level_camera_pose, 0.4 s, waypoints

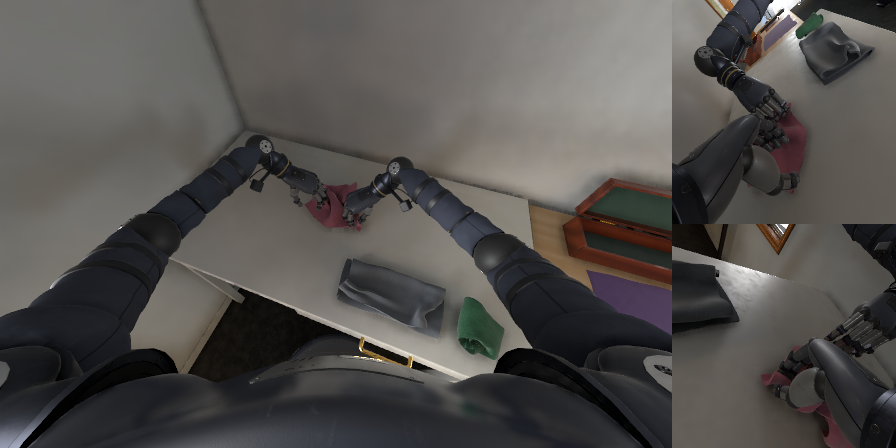R 67 621 411, -6 100 -2, -97 -6 -25, 8, tips 15 34 125, 21 58 126, 4 56 125, -13 51 122, -28 54 109. L -86 571 445, 5 100 0, -99 5 16, 46, tips 15 -16 125, 21 -77 125, 4 -78 125, -12 -78 122, -28 -80 109. Base. Head 0 57. Camera 1437, 0 84 55, 100 0 0
R517655353494600498403494475008t500500500i500500500m500500500r500500500l500500500 L478643361505600500401505516046t500500500i500500500m500500500r500500500l500500500 B500500500 E500500

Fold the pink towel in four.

R517656353495600498403495475000t500502500i500491500m500492501r500495499l500495500 Lt500499500
